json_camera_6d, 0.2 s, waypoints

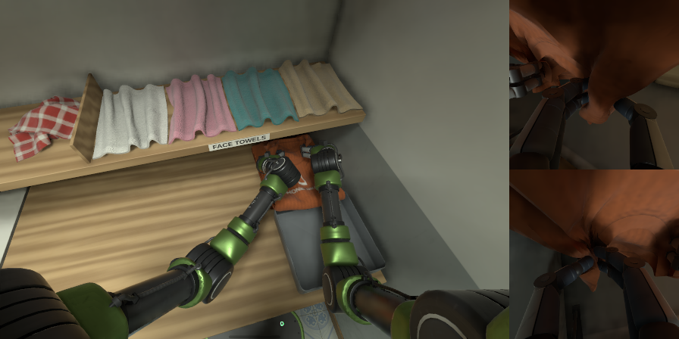R 211 -86 943, -32 -22 92, -93 24 -27, 0, tips 0 -9 141, 12 7 147, -12 8 147. L 80 -58 923, 26 -32 91, -95 8 30, 4, tips 0 15 144, 12 -6 146, -12 -6 146. Base. Head 0 54. Camera 823, 0 -58 -82
{"right": {"position": [0.211, -0.086, 0.943], "rotation": [0.163, 0.944, 0.286, -0.932, 0.243, -0.270], "gripper": 0.000, "thumb": [0.000, -0.009, 0.141], "index": [0.012, 0.007, 0.147], "middle": [-0.012, 0.008, 0.147]}, "left": {"position": [0.080, -0.058, 0.923], "rotation": [0.167, 0.943, 0.288, -0.952, 0.078, 0.297], "gripper": 0.004, "thumb": [0.000, 0.015, 0.144], "index": [0.012, -0.006, 0.146], "middle": [-0.012, -0.006, 0.146]}, "base": [0.000, 0.000, 0.000], "head": [-0.001, 0.951]}

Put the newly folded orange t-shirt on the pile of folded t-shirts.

{"right": {"position": [0.204, -0.098, 0.965], "rotation": [0.174, 0.950, 0.260, -0.929, 0.246, -0.275], "gripper": 0.000, "thumb": [0.000, 0.015, 0.127], "index": [0.012, -0.021, 0.131], "middle": [-0.012, -0.018, 0.131]}, "left": {"position": [0.073, -0.071, 0.945], "rotation": [0.173, 0.950, 0.261, -0.949, 0.091, 0.300], "gripper": 0.000, "thumb": [0.000, -0.016, 0.125], "index": [0.012, 0.020, 0.131], "middle": [-0.012, 0.019, 0.131]}, "base": [0.000, 0.000, 0.000], "head": [0.000, 0.951]}
